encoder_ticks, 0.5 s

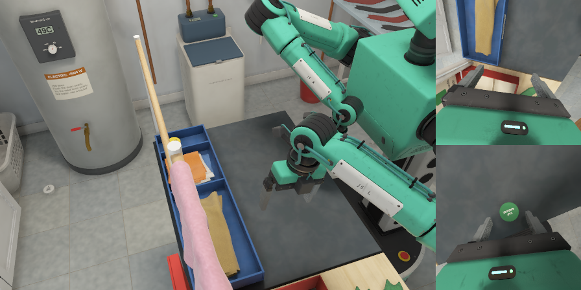R joints 119 2 -108 130 89 -75 141, 353 24 73, 33 -10 -94, -26 -96 1, 76. L joints 109 51 -86 108 98 -98 -32, 564 250 235, 18 0 -98, -98 0 -18, 108. Torso joints 503. Base. Camera 828 675 923, -17 -68 -71, -96 29 -5
3406,2071,820,3532,3065,1198,3649,76,3285,2627,1066,3274,3165,936,1680,108,503,0,0,2048

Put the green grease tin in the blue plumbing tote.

3388,2068,797,3527,3038,1206,3653,76,3285,2628,1066,3274,3165,936,1679,108,503,0,0,2048
